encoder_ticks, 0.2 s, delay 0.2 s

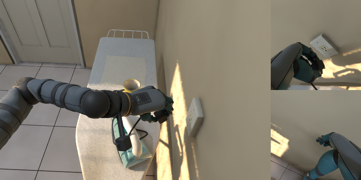R joints 154 6 -96 61 -65 100 -124, 382 21 1422, 0 0 -100, 100 0 0, 96, tips 15 -12 123, 21 106 124, 4 106 125, -13 107 122, -28 104 102. L joints 43 83 -23 116 42 -74 50, 481 424 1175, 34 26 -90, -84 -35 -41, 22, tips 16 -31 124, 20 -68 125, 4 -67 126, -13 -61 122, -28 -64 109. Torso joints 801. Camera 404 78 1653, 0 68 -73, 100 3 4
3798,2118,951,2747,1310,3183,637,96,15,-12,123,21,106,124,4,106,125,-13,107,122,-28,104,102,2534,2991,1782,3366,2529,1204,2615,22,16,-31,124,20,-68,125,4,-67,126,-13,-61,122,-28,-64,109,801

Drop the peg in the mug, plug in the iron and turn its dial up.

3798,2118,952,2747,1310,3183,638,96,15,-12,123,21,106,124,4,106,125,-13,107,122,-28,104,102,2507,2928,1780,3381,2369,1149,2836,7,17,-59,113,20,-48,119,5,-56,121,-13,-61,122,-28,-64,109,801
